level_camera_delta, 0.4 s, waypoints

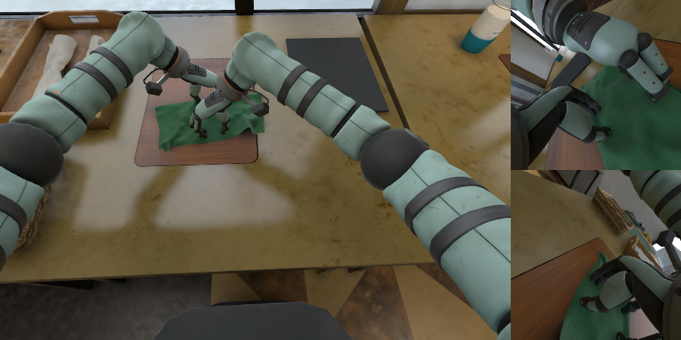R -91 469 359, 0 100 -1, -98 -1 -19, 31, tips 13 18 105, 18 61 105, 4 61 105. L -105 470 448, 1 100 1, -98 1 -19, 30, tips 13 -18 105, 17 -61 105, 3 -60 105. Base. Head -3 46. Camera 484, 1 88 48, 100 -1 0

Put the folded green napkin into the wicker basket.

R500505499500500500499t500501501i500500500m500499500 L500504500500500500499t500500500i500501500m500499500 B500500500
